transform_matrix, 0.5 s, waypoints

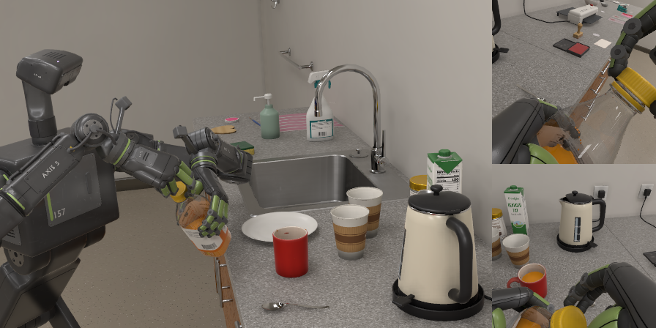R 465 -3 247, -10 55 -83, 97 23 4, 33, tips 14 23 124, 24 70 125, 6 72 125, -10 42 57, -22 42 51. L 451 44 149, -7 -71 -70, -100 2 8, 48, tips 13 -14 124, 22 -79 125, 4 -75 130, -13 -81 122, -27 -86 110. Camera 1398 -938 696, -60 75 -29, 79 61 -7
right matrix: -0.210 0.973 -0.097 0.465 0.805 0.229 0.548 -0.003 0.555 0.037 -0.831 0.247; gripper: 0.033; thumb: 0.014 0.023 0.124; index: 0.024 0.070 0.125; middle: 0.006 0.072 0.125; ring: -0.010 0.042 0.057; little: -0.022 0.042 0.051
left matrix: 0.038 -0.997 -0.070 0.451 -0.702 0.024 -0.712 0.044 0.712 0.076 -0.698 0.149; gripper: 0.048; thumb: 0.013 -0.014 0.124; index: 0.022 -0.079 0.125; middle: 0.004 -0.075 0.130; ring: -0.013 -0.081 0.122; little: -0.027 -0.086 0.110

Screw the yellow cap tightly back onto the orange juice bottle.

right matrix: 0.136 0.986 -0.093 0.466 0.834 -0.063 0.548 -0.002 0.535 -0.152 -0.831 0.247; gripper: 0.016; thumb: 0.022 0.071 0.100; index: 0.020 0.042 0.115; middle: 0.005 0.046 0.113; ring: -0.010 0.041 0.057; little: -0.021 0.041 0.052
left matrix: 0.042 -0.997 -0.072 0.452 -0.700 0.022 -0.714 0.045 0.713 0.080 -0.696 0.150; gripper: 0.034; thumb: 0.020 -0.067 0.104; index: 0.020 -0.050 0.118; middle: 0.005 -0.043 0.117; ring: -0.012 -0.075 0.121
